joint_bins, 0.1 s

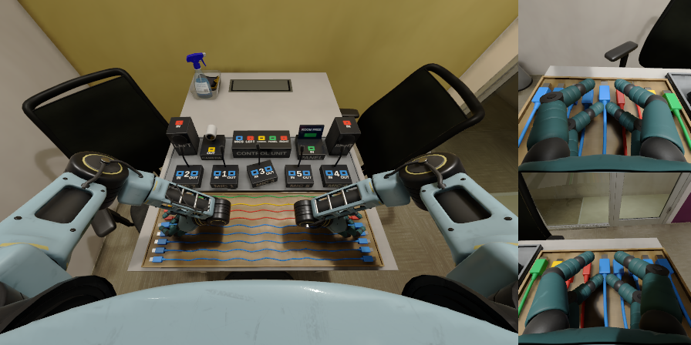R joints 68 28 -132 96 -124 108 92, 316 -340 46, -1 -90 -44, -100 1 0, 26, tips 19 -21 131, 19 21 131, -19 9 130, -19 -9 130. L joints 67 24 -131 93 59 -109 -88, 319 318 46, -2 89 -45, 100 2 0, 25, tips 19 21 131, 19 -21 131, -19 -8 128, -19 9 128. Torso joints 747. Base. Head 0 57. Camera 123 0 683, 54 0 -84, 0 -100 0

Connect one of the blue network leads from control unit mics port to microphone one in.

139 141 137 143 137 129 129 58 128 128 128 128 128 128 128 128 128 128 128 128 137 140 137 142 136 126 130 58 128 128 128 128 128 128 128 128 128 128 128 128 128 128 128 128 128 128
